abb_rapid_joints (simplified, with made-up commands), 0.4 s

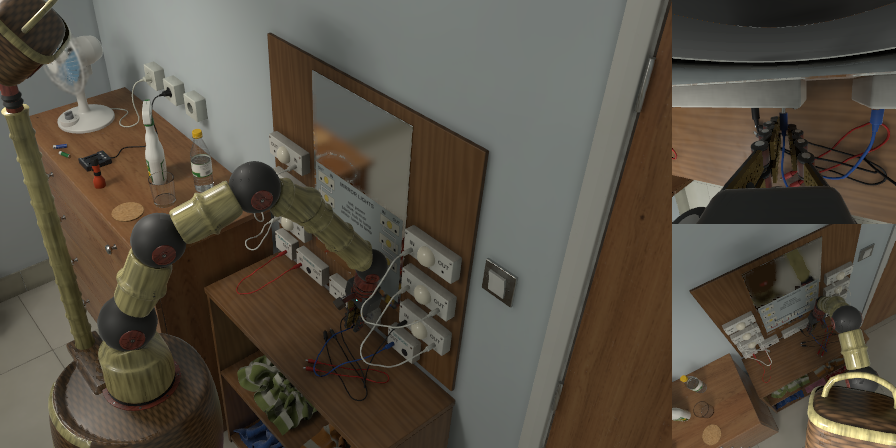R joints 16 26 33 84 24 41 -35, 617 -87 86, 4 27 -96, 1 -96 -27, 11. Torso joints 233. Base. Camera -300 -1181 1513, 49 63 -60, 79 -62 0
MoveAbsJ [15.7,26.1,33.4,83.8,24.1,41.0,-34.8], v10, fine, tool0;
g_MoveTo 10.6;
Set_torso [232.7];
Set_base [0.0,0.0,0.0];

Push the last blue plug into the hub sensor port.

MoveAbsJ [15.4,27.1,32.9,82.6,23.7,41.3,-34.5], v30, fine, tool0;
g_MoveTo 0.3;
Set_base [0.1,0.0,0.0];
